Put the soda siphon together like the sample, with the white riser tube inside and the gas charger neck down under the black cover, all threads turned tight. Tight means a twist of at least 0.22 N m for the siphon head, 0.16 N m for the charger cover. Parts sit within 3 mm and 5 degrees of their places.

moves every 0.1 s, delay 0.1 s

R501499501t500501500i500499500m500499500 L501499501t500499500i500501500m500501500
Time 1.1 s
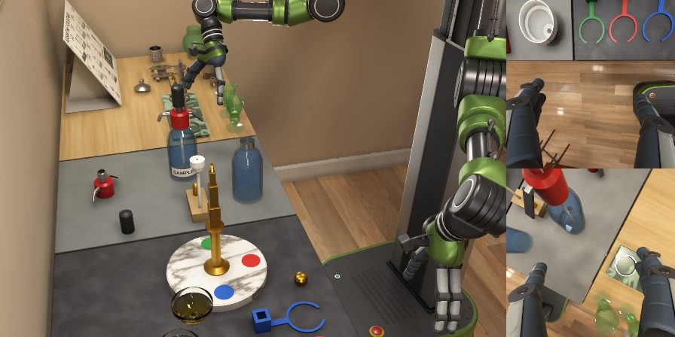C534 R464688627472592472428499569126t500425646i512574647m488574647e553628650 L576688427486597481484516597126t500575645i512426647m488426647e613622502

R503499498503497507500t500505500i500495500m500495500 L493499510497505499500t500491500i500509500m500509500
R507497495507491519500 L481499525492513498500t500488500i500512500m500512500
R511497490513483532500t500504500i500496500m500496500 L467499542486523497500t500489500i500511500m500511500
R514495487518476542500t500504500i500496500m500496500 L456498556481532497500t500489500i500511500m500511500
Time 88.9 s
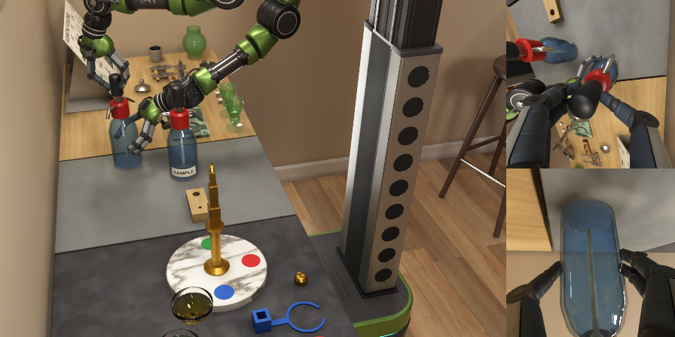C534 R408719608436559451561500420076t500454645i512547646m488546646e521644659 L406672608529596497405529507025t500521644i512478646m488478646e489597586

hold
L503501499500500499500t500489497i500512496m500511497
Lt500496499i500504499m500504499
L503501498500497499500t500501500i500499500m500499500
L504501498500492500500t500502500i500498500m500498500
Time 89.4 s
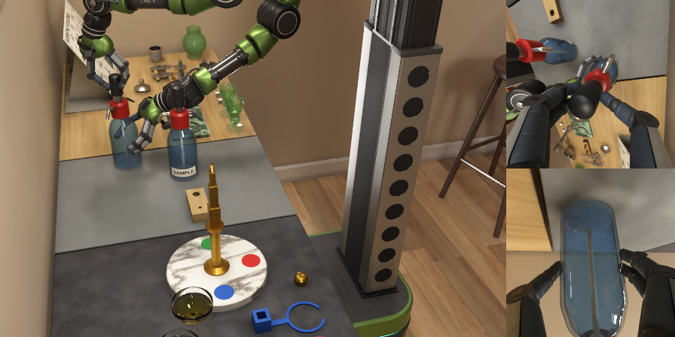C534 R408719608436559451561500420076t500454645i512547646m488546646e521644659 L406672608530595497405530507026t500521644i512478646m488478646e488596586

L504500497501479500500t500504500i500498500m500498500
L505499497500464500500t500504500i500497500m500497500
L505497497500448500500t500510501i500492500m500491500
L505496497500436500500t500509501m500493500
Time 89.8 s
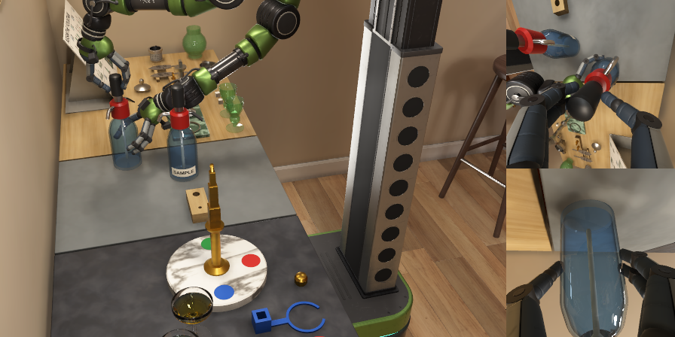C534 R408719608436559451561500421076t500454645i512547646m488546646e521644659 L406673607530595503405530490033t500525644i512475647m488475646e489597586

L505497497500429501500
L505497497500425501500
L506498497499424501500
L505497498499423501500
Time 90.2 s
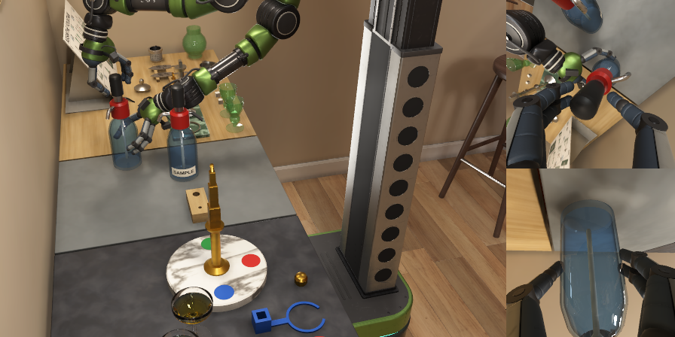C534 R408719608436559451561500421076t500454645i512547646m488546646e521644659 L407672607521595522435531430048t500533645i512468647m488468646e490599586

L505497498499424500500
L506498499499424500500
L506498499499424500500
L506499500500424500500
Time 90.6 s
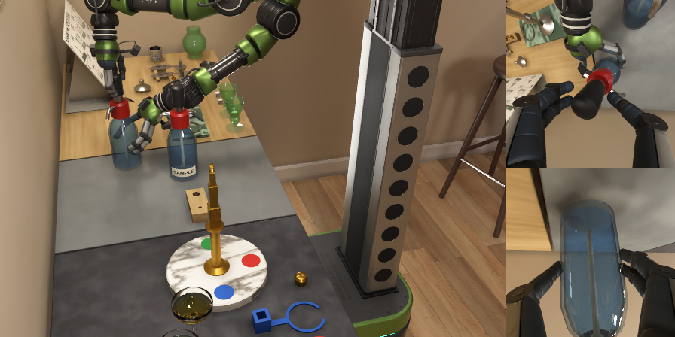C534 R408719608436559451561500421076t500454645i512547646m488546646e521644659 L407672607497595530508530405048t500533645i512468647m488468646e491600586

L506498500500424500500
L505499501500424500500
L505498501500424500500
L504499502500424499500
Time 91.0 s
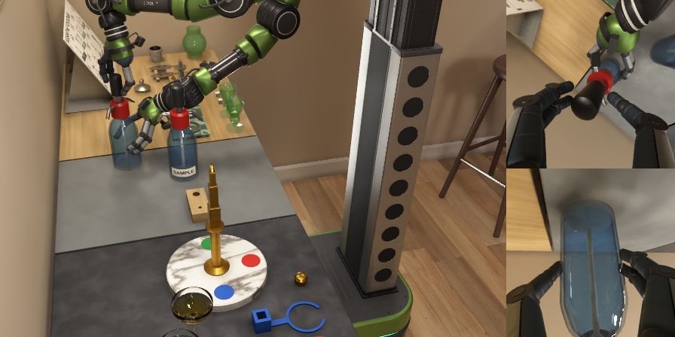C534 R408719608436559451561500421076t500454645i512547646m488546646e521644659 L407672608475595519575531441048t500533645i512468647m488468646e491602586

L504498502500424499500
L503498502500424499500
L503498502500423500500
L502499501500423500500
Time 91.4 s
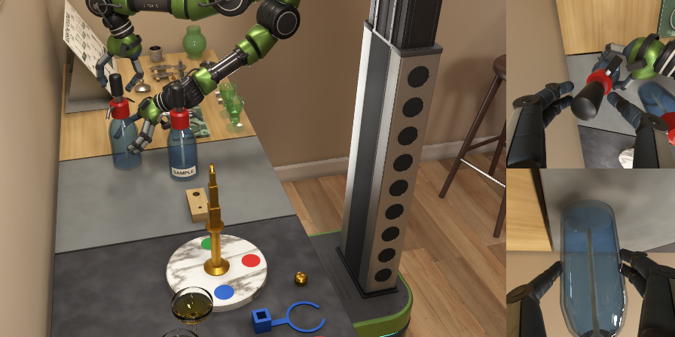C534 R408719608436559451561500421076t500454645i512547646m488546646e521644659 L407672608471595492592531525048t500533645i512468647m488468646e491600586

L502499501501423500500
L501499501501424500500
L500499501501424500500
L499498501501424501500
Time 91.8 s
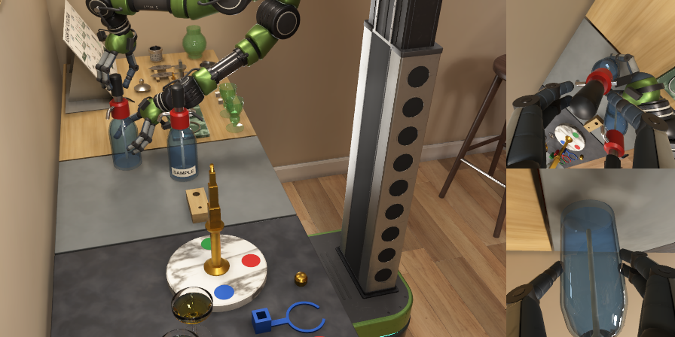C534 R408719608436559451561500421076t500454645i512547646m488546646e521644659 L407672608484595474552531580048t500533645i512468647m488468646e491600586

L499498500501424501500
L500498499501424501500
L500499499501424501500
L500499499500426501500
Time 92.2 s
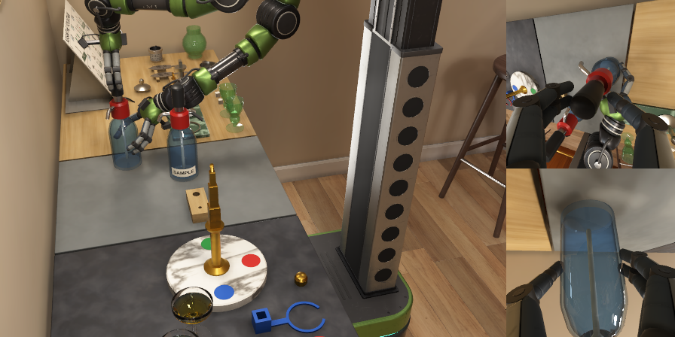C534 R408719608436559451561500421076t500454645i512547646m488546646e521644659 L407672608508595470476531592048t500533645i512468647m488468646e490599586

L500499499500435501500
L500498499500449501500
L501498499501467501500
hold
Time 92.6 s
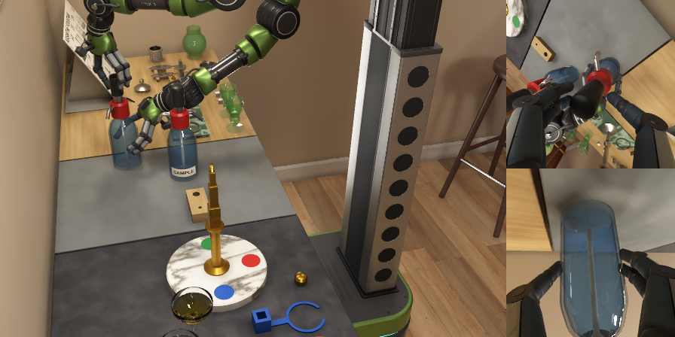C534 R408719608436559451561500421076t500454645i512547646m488546646e521644659 L406672608525595483420531552048t500533645i512468647m488468646e489598586

hold
L503499499
hold
hold
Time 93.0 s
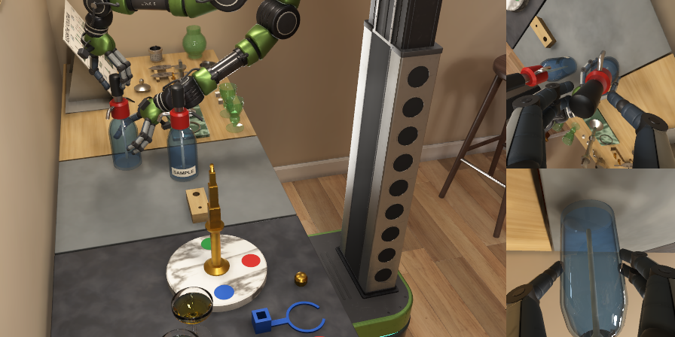C534 R408719608436559451561500421076t500454645i512547646m488546646e521644659 L406672608527595488413530540048t500533645i512468647m488468646e489598586

Lt500496500i500504500m500504500
Lt500488500i500512500m500511500
Lt500488500i500512500m500511500
Lt500498499i500502499m500501500
Lt500490497i500508498m500507499
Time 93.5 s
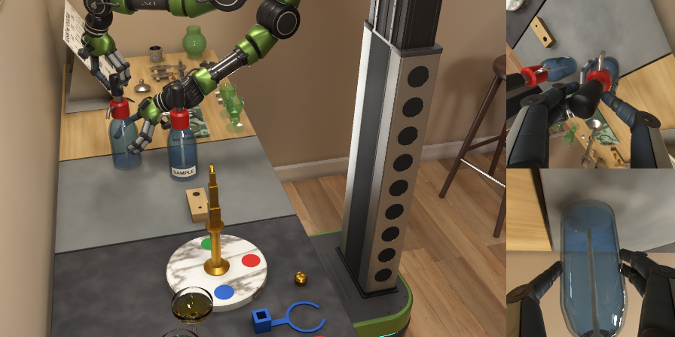C534 R408719608436559451561500421076t500454645i512547646m488546646e521644659 L406672608527595487413530540032t500525645i512476646m488475646e489598586

Lt500482493i500514495m500513496
L503498500500502500500t500479492i500517495m500517495
L504498500500514500500i500517495
L504498501500529500500t500481493m500516495
L505498501499547500500
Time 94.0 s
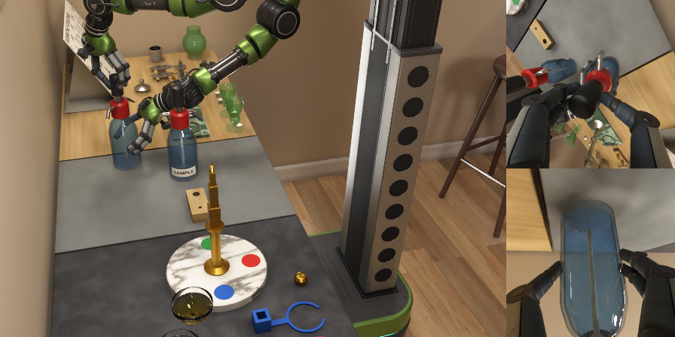C534 R408719608436559451561500421076t500454645i512547646m488546646e521644659 L406672608526595486416530546026t500521644i512478646m488478646e490598586

L505498501500562500500t500482493m500515495
L506498501500571500500
L506498501500575500500t500483494i500515495m500514496
L506498500500576500500i500516494m500515495
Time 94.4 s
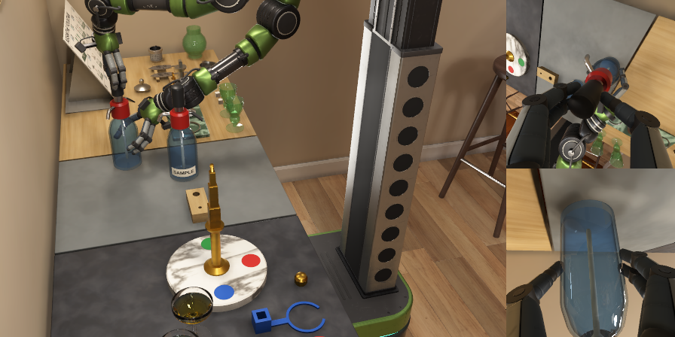C534 R408719608436559451561500421076t500454645i512547646m488546646e521644659 L407672608512595472461531587026t500521644i512478646m488478646e490599586

L506498500501577499500t500480493i500518494m500516495
L506498499501577499500i500517494
L506498498500577499500t500481493
L506499497500577500500
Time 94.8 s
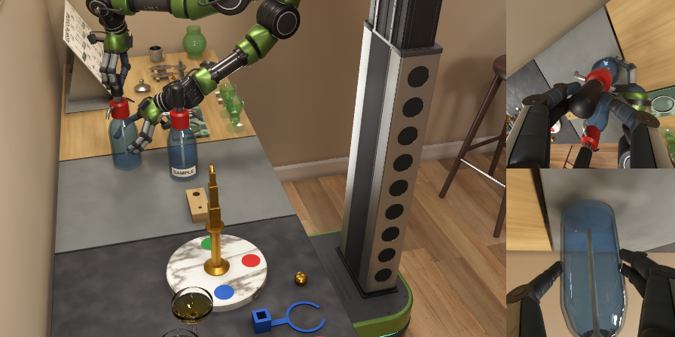C534 R408719608436559451561500420076t500454645i512547646m488546646e521644659 L407672608488595472538530587025t500521644i512478646m488478646e491600586

L505499497500577500500
L505499497500577499500t500482493i500516494m500515495
L504498497500577499500
L503498496499577499500t500483494i500516495
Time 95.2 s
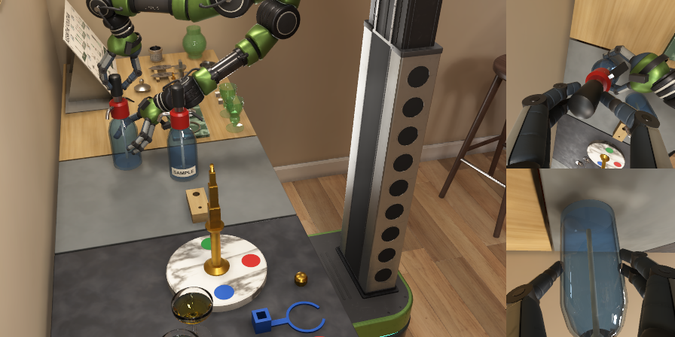C534 R408719608436559451561500420076t500454645i512547646m488546646e521644659 L408672608470595494593530520025t500521644i512478646m488478646e491601586

L502499496500577500500
L502499497500577500500
L501499497500577500500m500514495
L501499497499577500500
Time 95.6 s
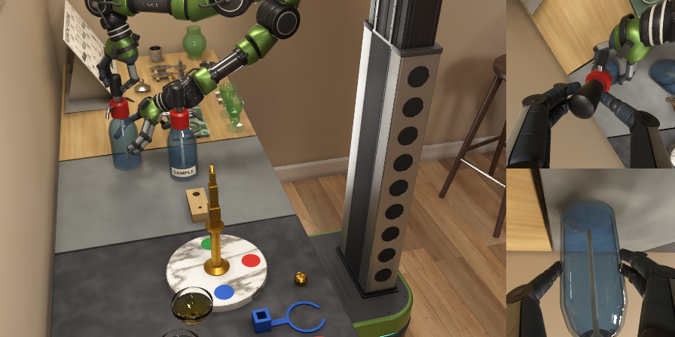C534 R408719608436559451561500420076t500454645i512547646m488546646e521644659 L408672607474595515583530453026t500521644i512478646m488478646e491601585

L500499498499577500500
L499499498499577500500
L499499499500577500500
L499498500500577501500
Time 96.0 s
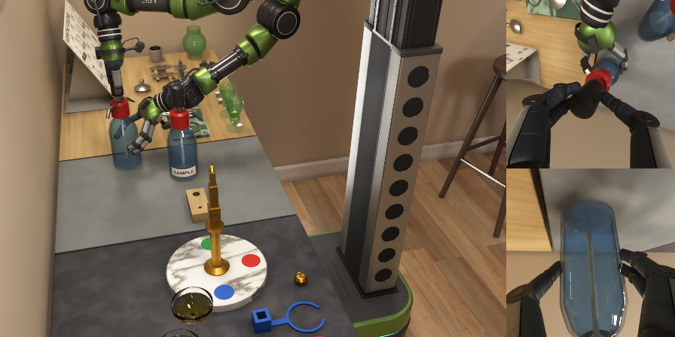C534 R408719608436559451561500420076t500454645i512547646m488546646e521644659 L407672607494595529522530407026t500521644i512478646m488478646e490600586

L499499500500577501500
L499499501500577501500
L499499501500577501500
L500499502500577501500
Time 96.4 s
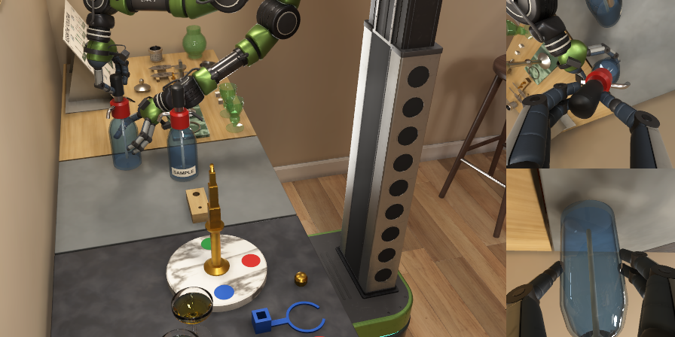C534 R408719608436559451561500420076t500454645i512547646m488546646e521644659 L407672607518595524445530422026t500521644i512478646m488478646e490599586

L500499502500576501500
L501499502500568501500
L501499501500556501500
L502499500500537500500
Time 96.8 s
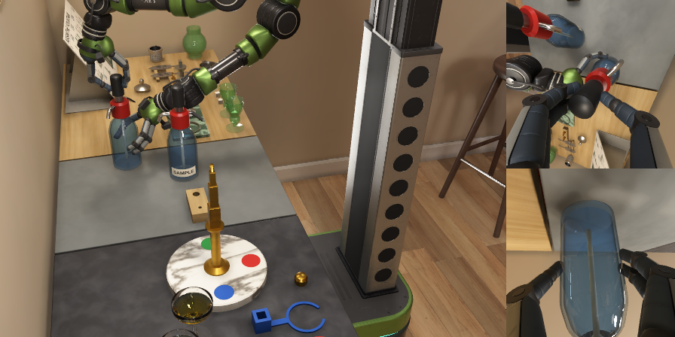C534 R408719608436559451561500420076t500454645i512547646m488546646e521644659 L406672608530595502405530491026t500521644i512478646m488478646e490598586

L502498499500520500500
hold
hold
L503498499
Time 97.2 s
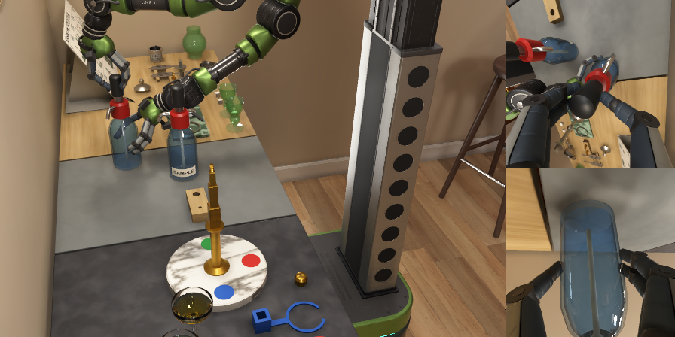C534 R408719608436559451561500420076t500454645i512547646m488546646e521644659 L406672608530595497405530507026t500521644i512478646m488478646e489598586

hold
hold
hold
hold
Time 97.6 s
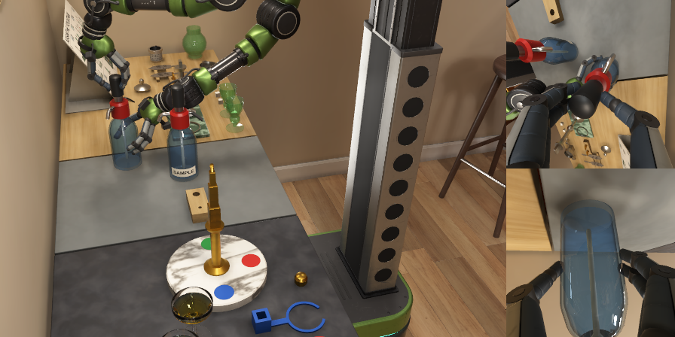C534 R408719608436559451561500420076t500454645i512547646m488546646e521644659 L406672608530595497405530508026t500521644i512478646m488478646e489598586

L504497499
hold
hold
hold
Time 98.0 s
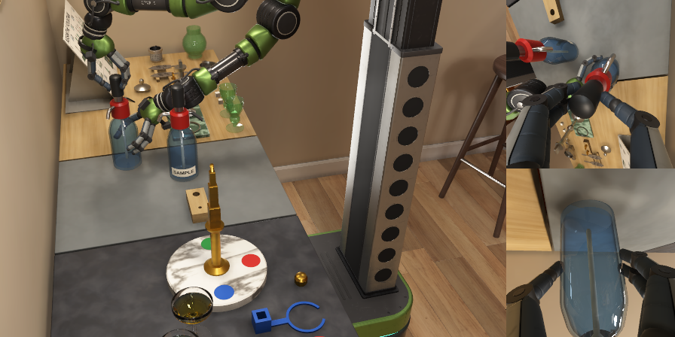C534 R408719608436559451561500421076t500454645i512547646m488546646e521644659 L406672608530595497405530507026t500521644i512478646m488478646e490598586

Lt500484494
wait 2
Lt500492498i500508498m500507498
L503498499500499500500t500499500i500500501m500500501
L503498499500497500500t500501500i500499500m500498500
L503498499500493500500t500502500i500497500m500497500
L504498498500479500500t500503499i500497499m500497499
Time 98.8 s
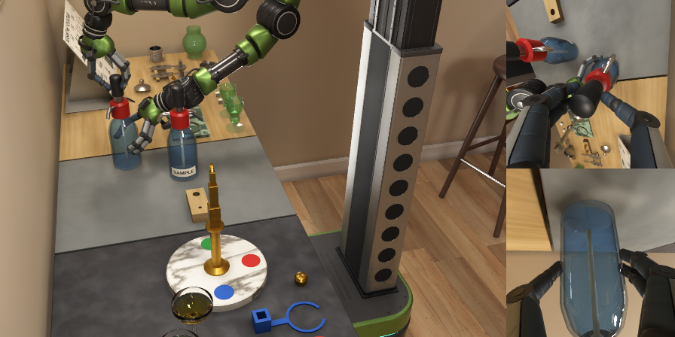C534 R408719608436559451561500420076t500454645i512547646m488546646e521644659 L406672608529596497405530507029t500523645i512477647m488477647e490599586

L504498497500464500500t500508500i500492500m500492500
L504499496500447500500t500510501i500492500
L504499496500436500500i500494500
L504499496500429501500t500504501m500497500
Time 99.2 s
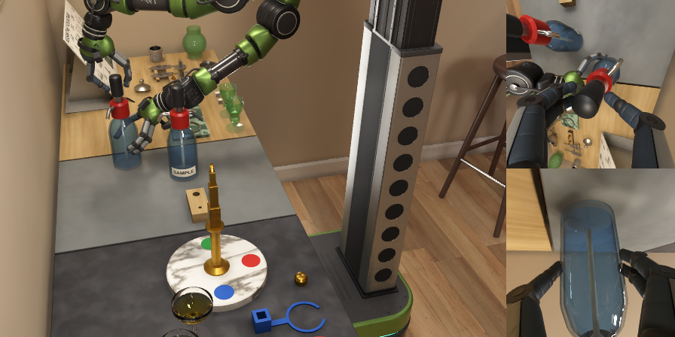C534 R408719608436559451561500421076t500454645i512547646m488546646e521644659 L407672608529595507408530477042t500530645i512470647m488470646e490599586

L504498496500425501500t500501500
L505498497500424501500
L505498497499424501500
L505499498499424500500
